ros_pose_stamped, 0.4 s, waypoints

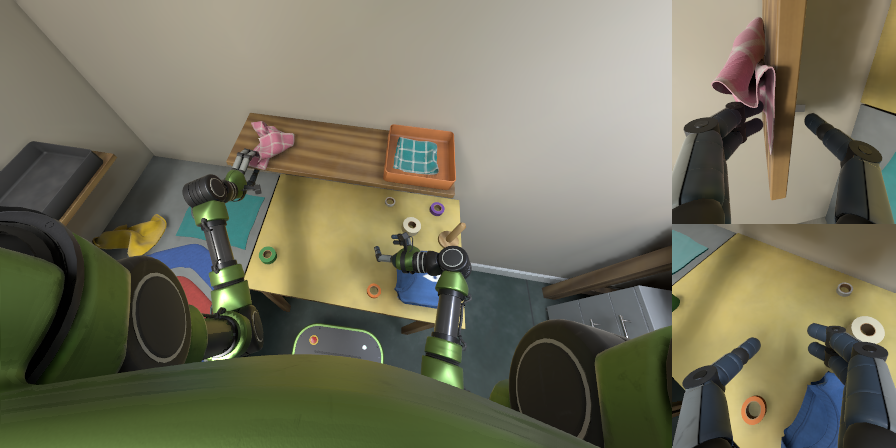R 441 -117 171, 61 43 -67, 57 -82 0, 52, tips 0 -35 145, 12 34 146, -12 34 146. L 610 341 315, 96 -17 -21, -20 4 -98, 45, tips 0 32 145, 12 -30 146, -12 -31 146. Base. Camera 95 9 957, 45 6 -89, 13 -99 0
right_pose: {position: {x: 0.4413, y: -0.1169, z: 0.1711}, orientation: {x: -0.871, y: -0.276, z: -0.389, w: 0.121}}
right_gripper: {position: 0.0519}
right_thumb: {thumb_x: 0.0000, thumb_y: -0.0350, thumb_z: 0.1452}
right_index: {index_x: 0.0115, index_y: 0.0336, index_z: 0.1463}
right_middle: {middle_x: -0.0115, middle_y: 0.0343, middle_z: 0.1462}
left_pose: {position: {x: 0.6102, y: 0.3409, z: 0.3152}, orientation: {x: -0.499, y: 0.595, z: -0.482, w: 0.405}}
left_gripper: {position: 0.0454}
left_thumb: {thumb_x: 0.0000, thumb_y: 0.0319, thumb_z: 0.1453}
left_index: {index_x: 0.0115, index_y: -0.0305, index_z: 0.1464}
left_middle: {middle_x: -0.0115, middle_y: -0.0307, middle_z: 0.1463}
base: {forward: 0.0000, left: 0.0000, turn_left: 0.000}

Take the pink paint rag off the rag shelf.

right_pose: {position: {x: 0.4413, y: -0.1171, z: 0.1711}, orientation: {x: -0.871, y: -0.276, z: -0.389, w: 0.121}}
right_gripper: {position: 0.0522}
right_thumb: {thumb_x: 0.0000, thumb_y: -0.0347, thumb_z: 0.1452}
right_index: {index_x: 0.0115, index_y: 0.0337, index_z: 0.1462}
right_middle: {middle_x: -0.0115, middle_y: 0.0344, middle_z: 0.1461}
left_pose: {position: {x: 0.6099, y: 0.3406, z: 0.3105}, orientation: {x: -0.499, y: 0.596, z: -0.482, w: 0.404}}
left_gripper: {position: 0.0450}
left_thumb: {thumb_x: 0.0000, thumb_y: 0.0326, thumb_z: 0.1452}
left_index: {index_x: 0.0115, index_y: -0.0303, index_z: 0.1463}
left_middle: {middle_x: -0.0115, middle_y: -0.0302, middle_z: 0.1463}
base: {forward: 0.0000, left: 0.0000, turn_left: 0.001}
